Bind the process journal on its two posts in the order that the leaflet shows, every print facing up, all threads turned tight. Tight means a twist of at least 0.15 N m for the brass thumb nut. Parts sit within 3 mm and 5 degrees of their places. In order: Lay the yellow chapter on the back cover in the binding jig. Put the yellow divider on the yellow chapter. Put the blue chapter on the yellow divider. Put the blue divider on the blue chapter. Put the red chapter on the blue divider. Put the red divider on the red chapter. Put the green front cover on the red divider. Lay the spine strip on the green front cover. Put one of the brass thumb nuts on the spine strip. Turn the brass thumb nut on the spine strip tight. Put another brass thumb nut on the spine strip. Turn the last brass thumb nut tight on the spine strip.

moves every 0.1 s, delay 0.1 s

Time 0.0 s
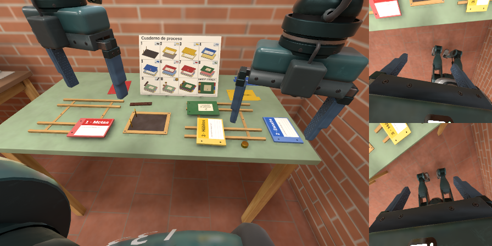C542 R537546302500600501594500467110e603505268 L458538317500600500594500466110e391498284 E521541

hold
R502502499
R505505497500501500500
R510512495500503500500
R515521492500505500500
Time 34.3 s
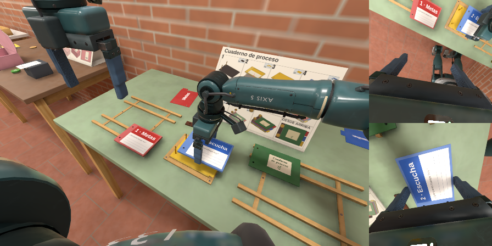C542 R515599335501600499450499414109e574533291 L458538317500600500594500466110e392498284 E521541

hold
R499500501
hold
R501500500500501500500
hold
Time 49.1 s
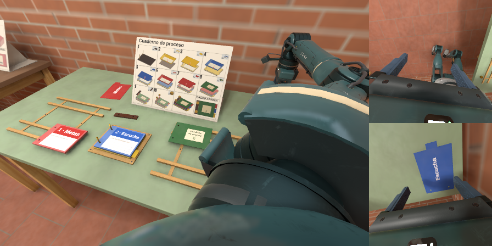C543 R599598405499600499533501594110e588546331 L406538211500600500558500581110e419497138 E446543

hold
hold
R500505505497500497500
R500511509494499495500
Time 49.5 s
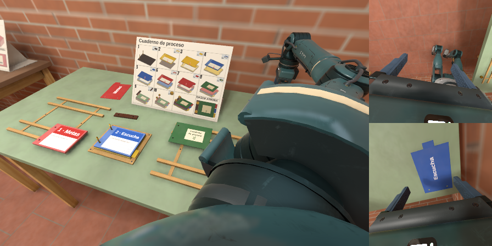C543 R599599406501600498533502594110e586545333 L406538211500600500558500581110e419497138 E446543

R498515511494498494500
R499519508494499494500
R501518507495499495500
R502515506
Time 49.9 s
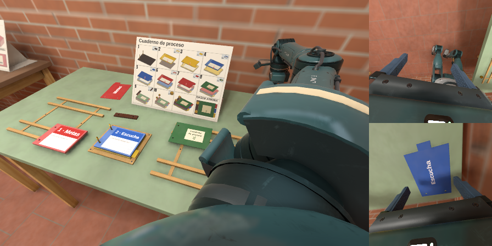C543 R598607410510599488531508595110e572541345 L406538211500600500558500581110e419497138 E446543

R501515504500500498500e478506513
R501516501e484512508
R499514501e491511504
R499508499e500504501
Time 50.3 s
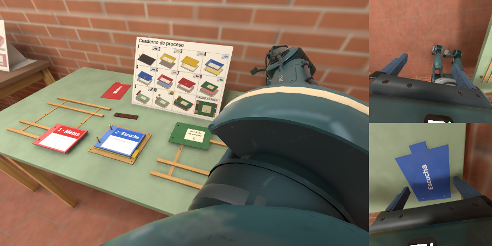C543 R599613411512599488532508595110e565544348 L406538211500600500558500581110e419497138 E446543

R499503498e506497497
R500500496e512494494
R500501494
R500504495504499498500
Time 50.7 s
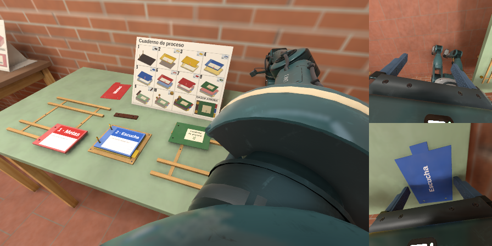C543 R598614409512599489532507595110e570542346 L406538211500600500558500581110e419497138 E446543

R499505497508499497500e537498473
R498504498507499502500e525503481
R498502499503500507500e508504494
R499503500502501509500
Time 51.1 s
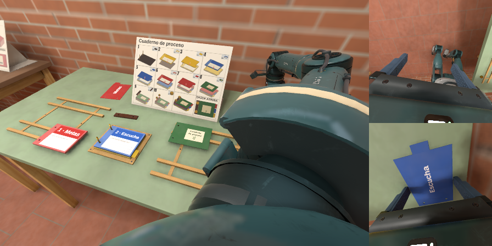C543 R598615409509600498531499595110e581542338 L406538211500600500558500581110e419497138 E446543

R500502500503501510493
R500502500503500507495
R500501500501500503494
hold
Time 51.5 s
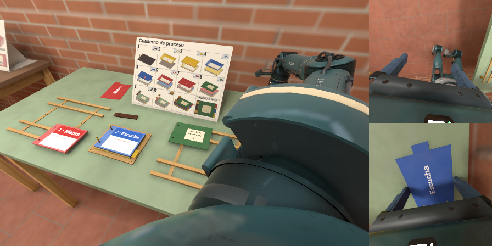C543 R598615409499600500531500595109e582543338 L406538211500600500558500581110e419497138 E446543

hold
R501498500
R501494500
R500485499
R499476499
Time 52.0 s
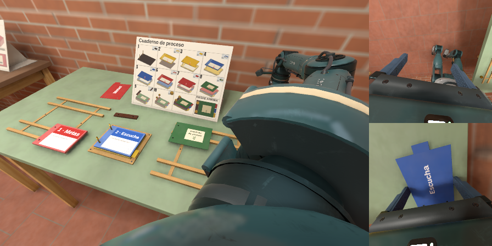C543 R598613409499600500531500595109e583542336 L406538211500600500558500581110e419497138 E446543

R500470500
R500469500
R500475500
R500483500
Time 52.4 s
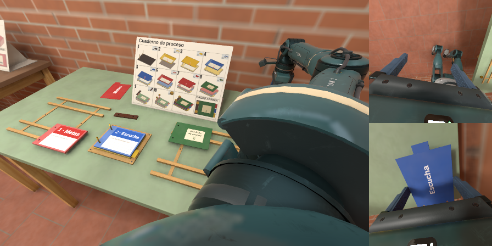C543 R598599409499600500531500595109e585540335 L406538211500600500558500581110e419497138 E446543

R500492500
hold
R500500500
hold
hold
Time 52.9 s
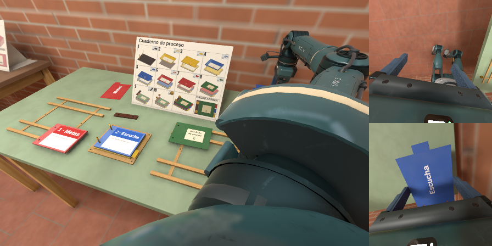C543 R598597409499600500531500595109e585540335 L406538211500600500558500581110e419497138 E446543

B501501499
B504504496
B507507493
R499499500500500499500 B511510490
B514512486
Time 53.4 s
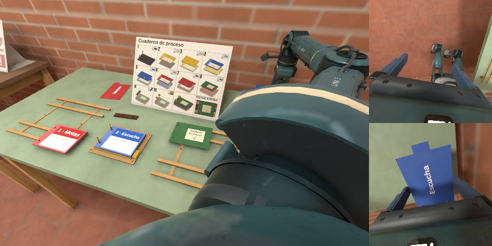C543 R598597409499600500531500595109e584540334 L406538211500600500558500581110e417497139 E446543

B517515483
B520518481
B523520478
B525522475
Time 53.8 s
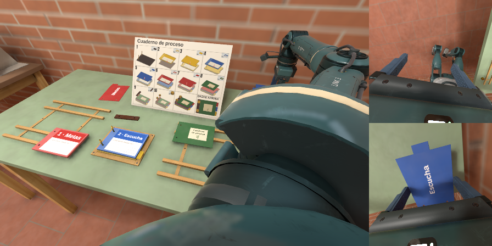C543 R598597409500600500531500595109e584539334 L406538211500600500558500581110e416497139 E446543

B528525473
B531527470
B533529468
B535531466
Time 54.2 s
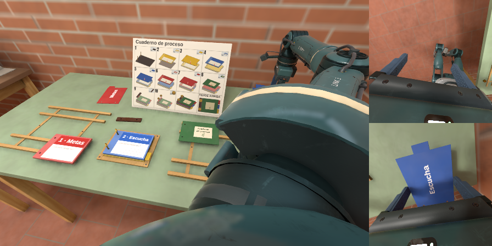C543 R598597409500600500531500595109e584539333 L406538211500600500558500581110e415497139 E446543

B537533464
B539534463
B540534462
B542535460
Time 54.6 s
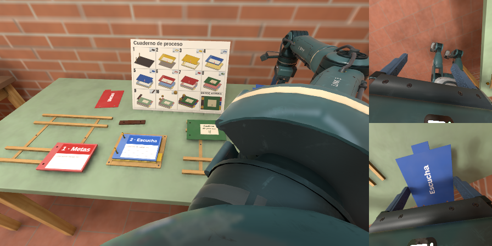C543 R598597409500600500531500595109e584539333 L406538211500600500558500581110e415497139 E446543

B543536459
B543537459
B543538458
B544538458
